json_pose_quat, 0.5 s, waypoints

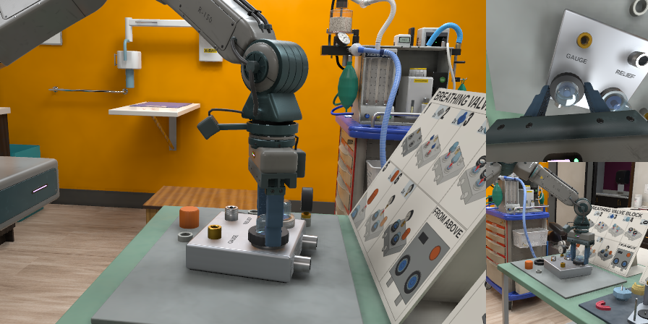R 629 -92 70, 0 0 -100, -22 98 0, 57. Base. Camera 642 -716 290, -8 98 -20, 100 9 3
{"arm": {"position": [0.629, -0.092, 0.070], "rotation": [0.001, -0.110, 0.994, 0.000], "gripper": 0.057}, "base": [0.000, 0.000, 0.000]}

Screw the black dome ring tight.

{"arm": {"position": [0.629, -0.091, 0.070], "rotation": [0.000, 0.265, 0.964, 0.001], "gripper": 0.070}}
